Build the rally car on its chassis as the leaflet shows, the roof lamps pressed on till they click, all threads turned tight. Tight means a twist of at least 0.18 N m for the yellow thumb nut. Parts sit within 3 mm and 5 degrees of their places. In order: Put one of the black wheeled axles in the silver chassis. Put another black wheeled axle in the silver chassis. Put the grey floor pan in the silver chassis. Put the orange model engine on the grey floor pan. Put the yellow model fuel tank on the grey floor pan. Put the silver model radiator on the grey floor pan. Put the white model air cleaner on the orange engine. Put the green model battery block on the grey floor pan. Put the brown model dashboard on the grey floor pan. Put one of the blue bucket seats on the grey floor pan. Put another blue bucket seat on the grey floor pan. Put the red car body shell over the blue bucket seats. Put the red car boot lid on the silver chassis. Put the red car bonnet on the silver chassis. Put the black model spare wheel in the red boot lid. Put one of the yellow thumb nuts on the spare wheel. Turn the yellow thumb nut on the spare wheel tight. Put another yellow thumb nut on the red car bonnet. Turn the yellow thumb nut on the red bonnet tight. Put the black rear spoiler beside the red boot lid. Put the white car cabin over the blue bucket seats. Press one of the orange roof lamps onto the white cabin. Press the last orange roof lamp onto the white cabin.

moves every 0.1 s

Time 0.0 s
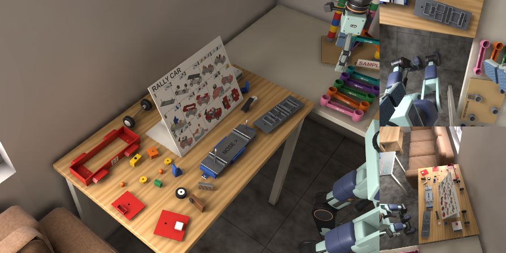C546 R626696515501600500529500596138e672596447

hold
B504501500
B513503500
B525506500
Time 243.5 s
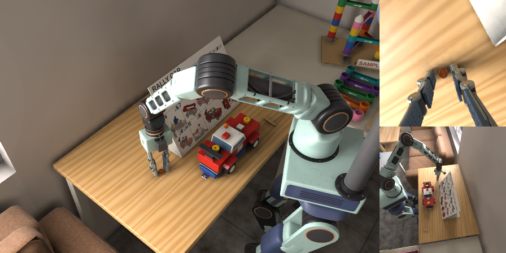C546 R472778463506599491588499547031e512645427

hold
R500500501500500500469
hold
hold
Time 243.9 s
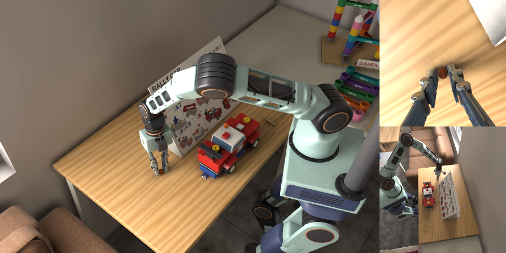C546 R472778464506599491588499547016e512645428

hold
hold
hold
hold
hold
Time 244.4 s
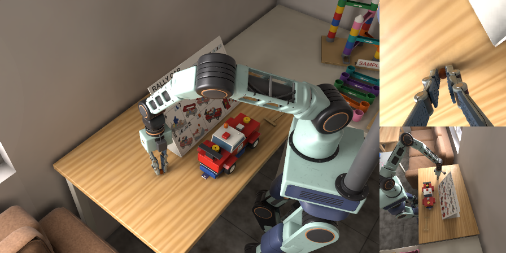C546 R472778464506599491588499547015e512645428

R501490500
R503480501
R513470503500501500500
R523463506
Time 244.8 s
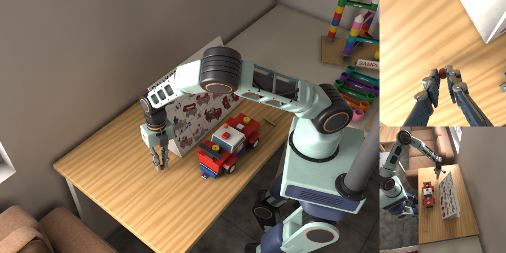C546 R475771464505599491588499547015e515638427

R531457510500502500500
R537455512500502499500e530462499
R540457512500502499500e532464499
R541460513500502499500e534466502
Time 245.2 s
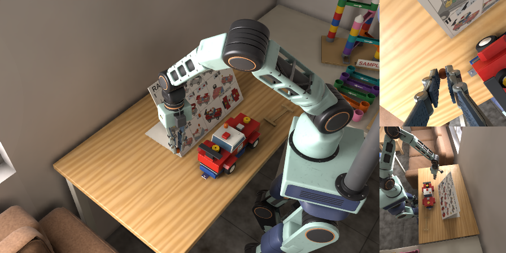C546 R490751468504600491590500544015e529621427

R546467515500503499500
R551475517500503498500
R555485518500503498500
R557493519500503498500
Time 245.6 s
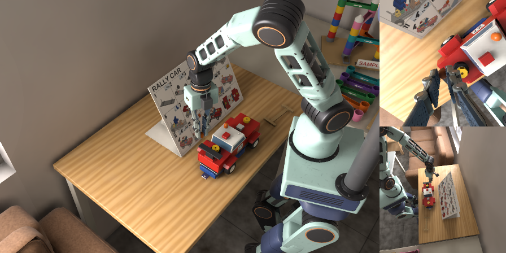C546 R512740475504599490592500540015e545608431

R557499519500504499500
R555502519500504499500e519489515
R548506516500503499500e511494513
R538509512
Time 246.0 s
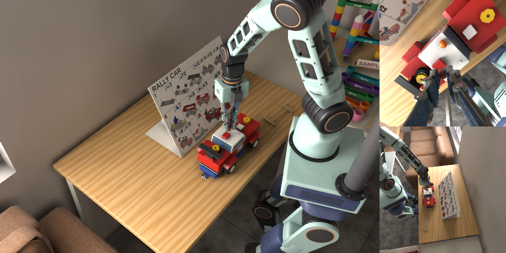C546 R535741481503599489594501535015e554602439

R525511509501501498500
R514510505
R505507502
R501502501500500500500
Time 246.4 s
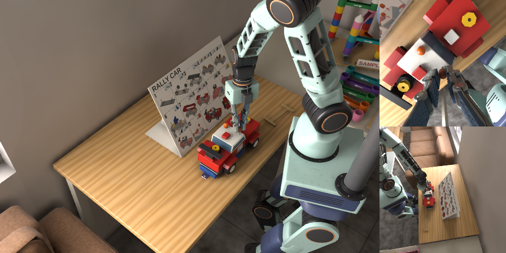C546 R543744483505599490594499534015e552603442

hold
hold
R500505500
R500509499
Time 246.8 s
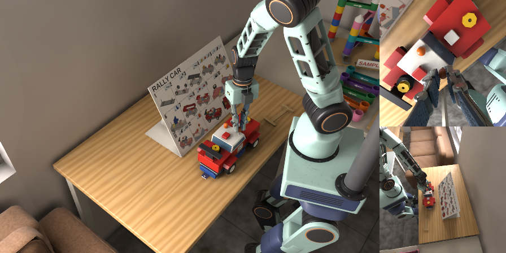C546 R543745484504599489594499534015e551604442

R500510499
R500508500
R500508500
R499507500
